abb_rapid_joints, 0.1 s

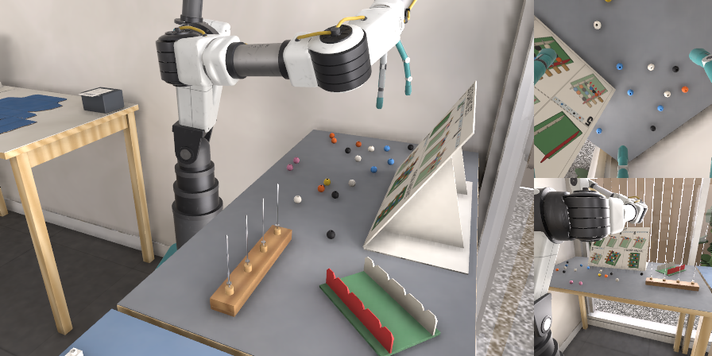R joints 102 27 -66 91 -86 115 156, 522 -44 1018, 0 0 -100, 0 100 0, 175, tips 0 -96 200, 83 48 200, -83 48 200. Torso joints 237. Base. Camera 420 -1144 1283, -15 89 -43, 99 16 0
MoveAbsJ [101.8,26.7,-66.2,91.3,-86.2,115.2,156.0], vmax, fine, tool0;
g_MoveTo 174.9;
Set_thumb [0.0,-96.2,199.6];
Set_index [83.2,48.0,199.6];
Set_middle [-83.2,48.0,199.6];
Set_torso [237.0];
Set_base [0.0,0.0,0.0];

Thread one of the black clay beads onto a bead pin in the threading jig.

MoveAbsJ [101.5,27.6,-66.1,92.1,-86.1,115.2,155.9], vmax, fine, tool0;
Set_thumb [0.0,-94.2,199.6];
Set_index [81.2,47.0,199.6];
Set_middle [-81.2,47.0,199.6];
Set_base [0.0,-0.2,0.0];
